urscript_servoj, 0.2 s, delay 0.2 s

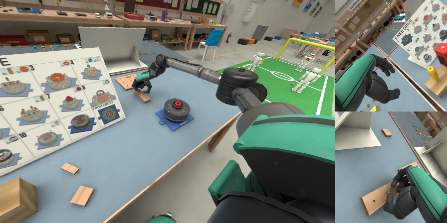R joints 94 57 -90 63 110 -51 -37, 656 -374 829, 0 0 -100, 83 56 -1, 9, tips 17 30 106, 18 64 108, 6 43 74, -10 40 66, -21 39 59. L joints 105 103 -53 124 108 -76 7, 403 348 1120, 17 -6 -98, -92 34 -18, 40, tips 15 -19 125, 23 -75 126, 6 -74 125, -10 -41 66, -21 -39 60. Torso joints 179. Base. Head -42 33. Camera 156 -59 1230, 50 -56 -66, -65 -75 14
servoj([1.6491, 0.9911, -1.5684, 1.0970, 1.9208, -0.8945, -0.6372]) # right
rq_move(231) # right
set_thumb([0.017, 0.030, 0.106]) # right
set_index([0.018, 0.064, 0.108]) # right
set_middle([0.006, 0.043, 0.074]) # right
set_ring([-0.010, 0.040, 0.066]) # right
set_little([-0.021, 0.039, 0.059]) # right
servoj([1.8326, 1.7935, -0.9305, 2.1579, 1.8878, -1.3181, 0.1186]) # left
rq_move(148) # left
set_thumb([0.015, -0.019, 0.125]) # left
set_index([0.023, -0.075, 0.126]) # left
set_middle([0.006, -0.074, 0.125]) # left
set_ring([-0.010, -0.041, 0.066]) # left
set_little([-0.021, -0.039, 0.060]) # left
set_torso([0.179])
set_base([0.000, 0.000, 0.0000])
set_head([-0.7276, 0.5794])

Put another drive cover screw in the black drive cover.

servoj([1.6227, 0.9830, -1.5632, 1.0853, 1.9248, -0.8746, -0.6511]) # right
rq_move(232) # right
set_middle([0.006, 0.044, 0.074]) # right
set_little([-0.021, 0.039, 0.060]) # right
set_middle([0.005, -0.074, 0.125]) # left
set_base([0.000, 0.000, 0.0004])
